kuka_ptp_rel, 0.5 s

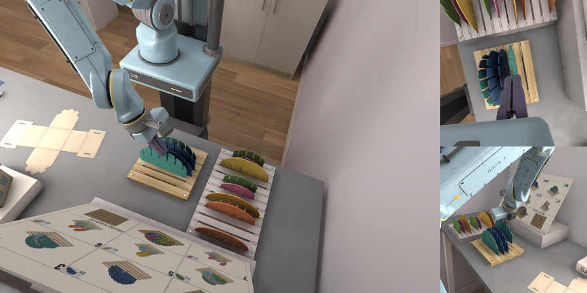R joints 18 47 51 117 -25 18 121, 500 243 922, 6 53 -84, 100 -1 7, 1. Torso joints 531. Camera 779 448 1447, -56 -10 -82, -33 94 11

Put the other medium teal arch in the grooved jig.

PTP_REL {A1 -0.80, A2 0.67, A3 -1.54, A4 0.35, A5 -0.02, A6 -1.38, A7 0.08}
GRIP(0.0)
